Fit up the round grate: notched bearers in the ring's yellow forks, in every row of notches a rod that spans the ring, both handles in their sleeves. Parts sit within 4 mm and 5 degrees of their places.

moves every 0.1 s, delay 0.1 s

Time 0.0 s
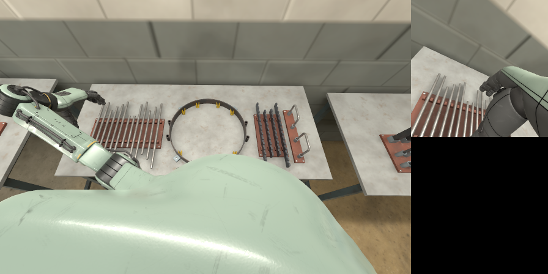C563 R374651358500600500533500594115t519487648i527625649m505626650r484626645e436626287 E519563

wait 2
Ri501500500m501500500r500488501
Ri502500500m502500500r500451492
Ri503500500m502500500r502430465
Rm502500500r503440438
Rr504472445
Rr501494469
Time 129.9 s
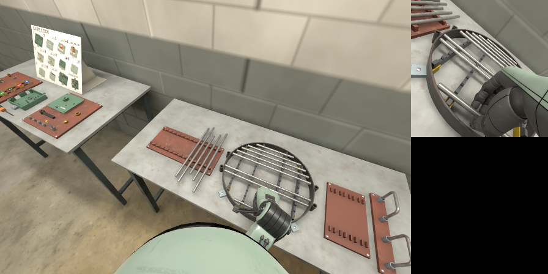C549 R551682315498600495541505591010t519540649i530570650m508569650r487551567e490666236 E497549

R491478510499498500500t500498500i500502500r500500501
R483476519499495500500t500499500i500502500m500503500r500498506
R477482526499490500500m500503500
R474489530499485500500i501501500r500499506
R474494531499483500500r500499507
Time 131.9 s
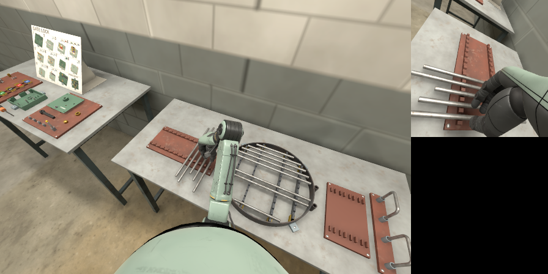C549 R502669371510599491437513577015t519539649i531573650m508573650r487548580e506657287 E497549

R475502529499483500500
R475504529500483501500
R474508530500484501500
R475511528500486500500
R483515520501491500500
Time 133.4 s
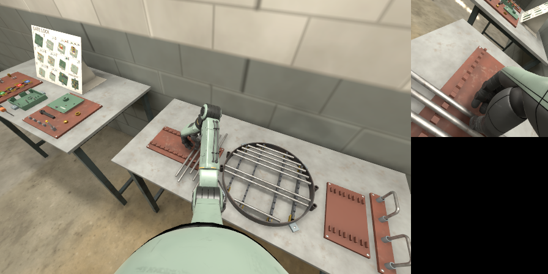C549 R483680394514599494412515544015t519539649i531573650m508573650r487548580e501645307 E497549

R500507500t500505500i500495500m501495500
R500505499t500501500m500495500
Ri500495500m500495500
Rt501506498i499497499m500498499
Rt502517495i498494498m499495497r500500497
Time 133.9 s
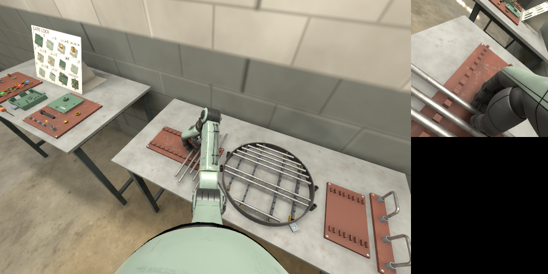C549 R483684394514599494412515544009t519541649i531569650m508569650r487548580e501646306 E497549

Rt503526491i498491496m499492495r500500496
Rt503527490i498489495m499490495
R500499500i498488495m499489495r500500497
R500495500r500500497
R501489500r500500497
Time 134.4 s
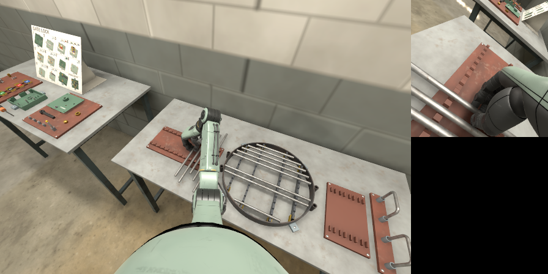C549 R483684393514599494412515544005t519545648i531569650m508569649r487549576e501646305 E497549

R505479496500501501500r500500497
R512472491500503501500r500501497
R522476483502508501500
R530484477503513501500t503524491r500501497
R531490475504516501500
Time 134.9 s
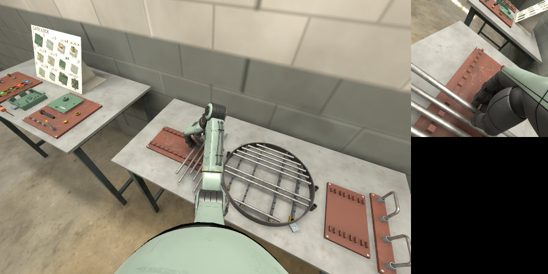C549 R488674389512599494414513550005t519545648i531569650m507569650r487549571e504647303 E497549

R529494476504518501500
R528497477504518501500i498487495m500488494r500501498
R529498478504518501500
R529499478504518501500
R528499477504518502500
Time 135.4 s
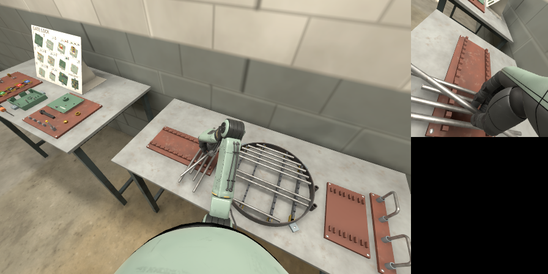C549 R505671376508600500436506576005t519545648i531569650m508569650r487551568e508657285 E497549

R528500477504518501500
R528500477504518501500
R528499477504518501500
R528499478504518501500
R528500478504518501500
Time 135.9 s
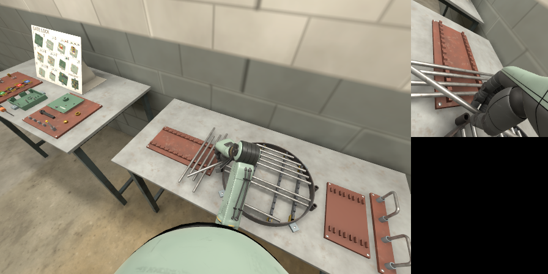C549 R521671364506600506466496594005t519544648i532568650m509569649r487551567e507663267 E497549

R528500477504518501500
R528499477504518501500
R528499477504518501500
R528500477504518501500
R527501478504518501500
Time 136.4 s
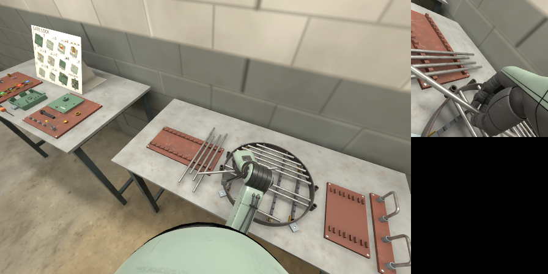C549 R537671351506599513501487599005t519544648i532568650m509569649r487551567e503666252 E497549

R527501478504518501500
R528502478504518501500
R529504476504517500500
R529507476503515500500
R523510482502510500500
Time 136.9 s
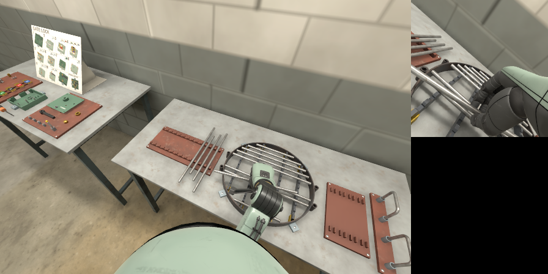C549 R553672339508598519535480592005t519544648i532568650m509569649r487551567e496666241 E497549

R516512488501505500500
R508508494
hold
hold
R499499500
